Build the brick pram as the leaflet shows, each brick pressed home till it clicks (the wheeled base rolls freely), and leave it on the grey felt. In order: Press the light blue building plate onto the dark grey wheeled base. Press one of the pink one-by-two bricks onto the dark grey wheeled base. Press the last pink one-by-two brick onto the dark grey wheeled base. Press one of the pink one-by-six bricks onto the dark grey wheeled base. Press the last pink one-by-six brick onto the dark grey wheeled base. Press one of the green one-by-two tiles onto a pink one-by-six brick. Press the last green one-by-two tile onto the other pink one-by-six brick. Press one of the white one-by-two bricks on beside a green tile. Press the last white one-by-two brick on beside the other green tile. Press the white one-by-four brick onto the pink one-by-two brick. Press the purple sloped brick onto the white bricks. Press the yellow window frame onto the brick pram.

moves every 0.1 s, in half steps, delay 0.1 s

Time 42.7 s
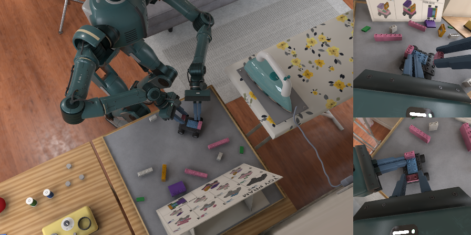C564 R511827408562577483474500403031e408772390 L524834410500545411400500500003e534816532

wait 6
R502500498
hold
hold
hold
R496510499
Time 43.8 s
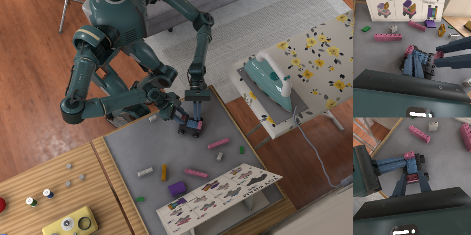C564 R511827408562577483474500403031e408772390 L524834410500545411400500500003e534816532

R493518497
R494516499
R498510500
R500506500
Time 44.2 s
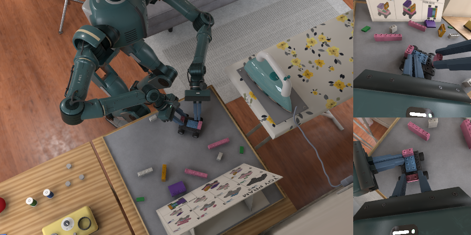C564 R510830407562577483474500403031e407773389 L524834410500545411400500500003e534816532

hold
hold
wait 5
R500502502502500502500
hold
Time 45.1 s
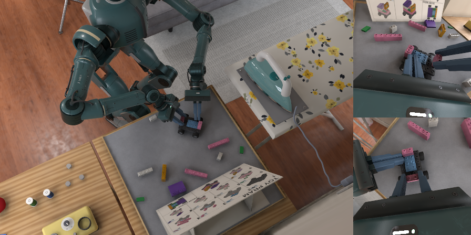C564 R510830407562577483474500403031e407773389 L524834410500545411400500500003e534816532

R500504500500500500500
R500508500
R500512500
R500514500
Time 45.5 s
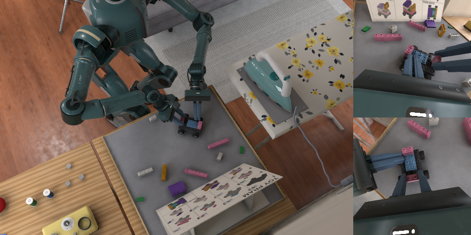C564 R510831408562577484474500403031e407774389 L524834410500545411400500500003e534816532

R500516500500500502500e504496499
R500518500
R500520500
hold
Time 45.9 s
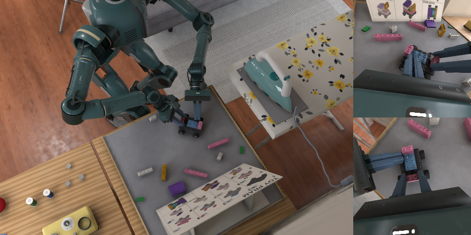C564 R510832408562576484474500403031e408773389 L524834410500545411400500500003e534816532

hold
R496512501
R496504501503500503510 L502506500
R498502500 L502504500
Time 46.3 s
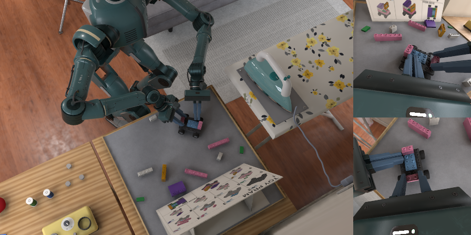C564 R510832408562576484474500403031e408774389 L524834410500545411400500500003e534816532

R500500500500500502500 L502502500
hold
hold
hold
hold
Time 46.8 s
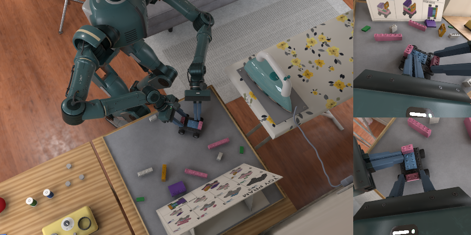C564 R510832408561577484474500403041e408773389 L524834410500546411400500500003e534816532

hold
R502468498 L500472502
R504442489500500500497 L501440506502500500500
R509452457 L504424520504498501500
R519480424 L508432537506498501500
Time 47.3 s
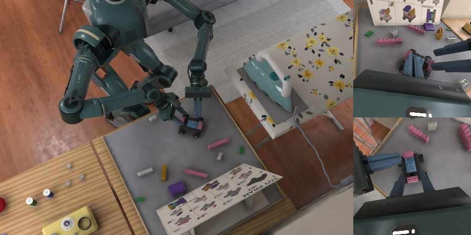C564 R510825406562577484474500403038e407772390 L524826411500547412400500500003e535813532

R525498405500500498500e498498500 L513452559508496500500
R526504400499502496500 L516474574513496501500
R525506398497502497500 L518490582513494501500
R525510398 L516500585513494501500
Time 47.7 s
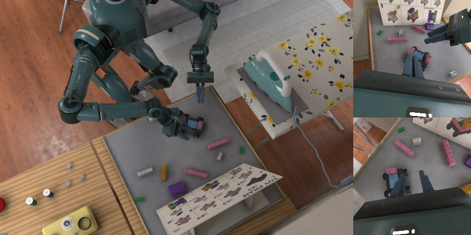C564 R515824386562576484474501404038e406772390 L527817424503553416400500496003e541807540

R525510398500500498500 L516504586515496501500
R525508398499500496500 L518504586515496501500
R524510401 L518504584515494501500e516478566
R523512409498502498500 L516504585515494503500e512480567
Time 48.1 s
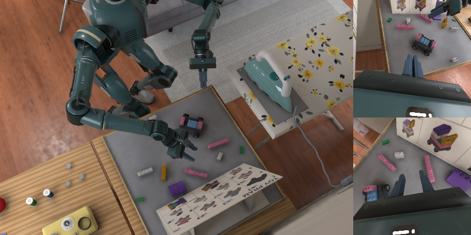C564 R521826364564575483474501403038e412773389 L531817443506561421400500492003e545805554

R518520431498502498500 L516504586515496503500e507486570
R511526457 L518506586515496501500e503486571
R504520479 L519504588515494501500
L516504586515494501500
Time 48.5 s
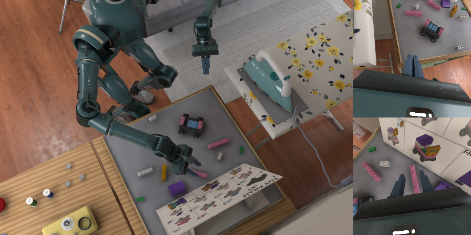C564 R524830351564575482473500404038e420777389 L534818462508569428401500488003e546801569

L516504583513496501500
L514504575513496501500
L510502545
L503500514
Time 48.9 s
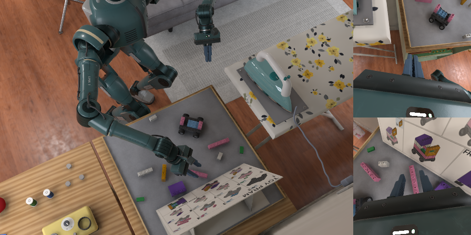C564 R524831350564575482473500404038e421777389 L537818478510575435401500484003e545798583

L500502500
hold
L500500500
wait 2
L502498500
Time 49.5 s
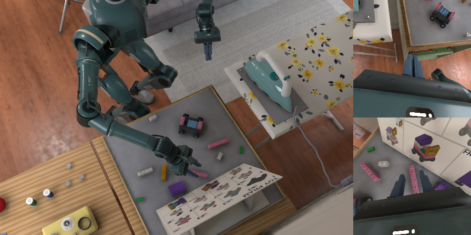C564 R524831350564575482473500404038e420777389 L537818479510576436401500485003e545798585

hold
hold
hold
R500518500500498500500
R500534502500498498500
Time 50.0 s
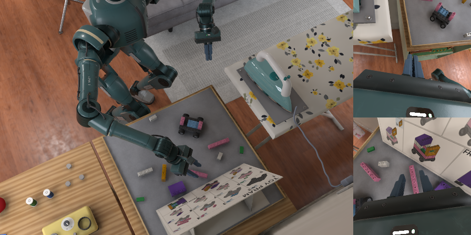C564 R524831350564575482473500404038e420777389 L538818479510576435401500485003e545797585

R502540502
R500532502500498500500
R500518500
R500506500
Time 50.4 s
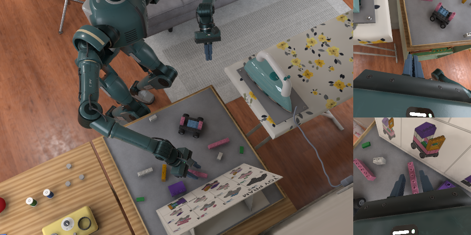C564 R524838351565574483475500403038e421780389 L538818479510576435401500485003e545797585

hold
R500500500500500500462
hold
hold
